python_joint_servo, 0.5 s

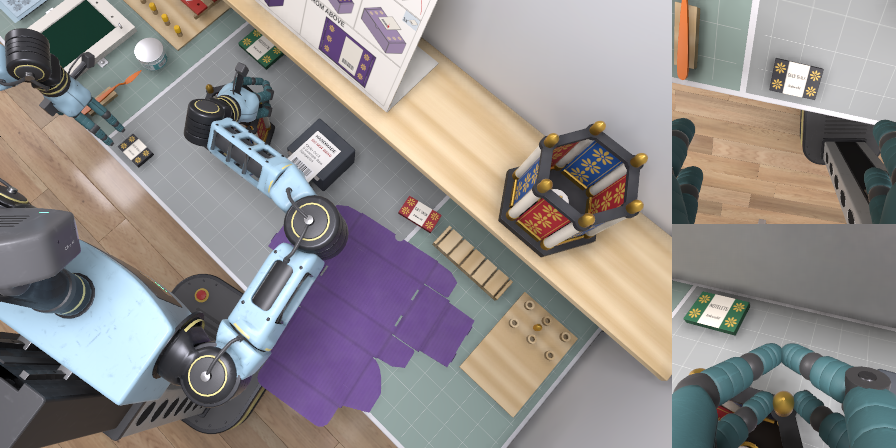R joints 98 8 -100 92 -133 75 -1, 582 63 171, 76 7 -64, 9 -100 0, 0, tips 19 -8 131, 19 5 131, -19 13 131, -19 -14 131. L joints 14 91 5 133 -76 103 -45, 326 323 189, 0 0 -100, 0 -100 0, 112, tips 19 66 131, 19 -66 131, -19 -66 131, -19 66 131. Torso joints 634. Base. Camera 173 -390 1154, 24 15 -96, 54 -84 0
right.servo_j([1.714, 0.144, -1.745, 1.604, -2.322, 1.301, -0.023])
right.gripper.move(0.000)
right.move_thumb(0.019, -0.008, 0.131)
right.move_index(0.019, 0.005, 0.131)
right.move_middle(-0.019, 0.013, 0.131)
right.move_ring(-0.019, -0.014, 0.131)
left.servo_j([0.248, 1.592, 0.082, 2.329, -1.326, 1.794, -0.787])
left.gripper.move(0.112)
left.move_thumb(0.019, 0.066, 0.131)
left.move_index(0.019, -0.066, 0.131)
left.move_middle(-0.019, -0.066, 0.131)
left.move_ring(-0.019, 0.066, 0.131)
torso.move(0.634)
base.move(0.000, 0.000, 0.000)

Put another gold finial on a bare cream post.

right.servo_j([1.709, 0.145, -1.749, 1.602, -2.328, 1.296, -0.020])
right.move_thumb(0.019, -0.009, 0.130)
right.move_index(0.019, 0.006, 0.130)
right.move_middle(-0.019, 0.011, 0.130)
right.move_ring(-0.019, -0.011, 0.130)
left.servo_j([0.243, 1.601, 0.083, 2.328, -1.322, 1.785, -0.789])
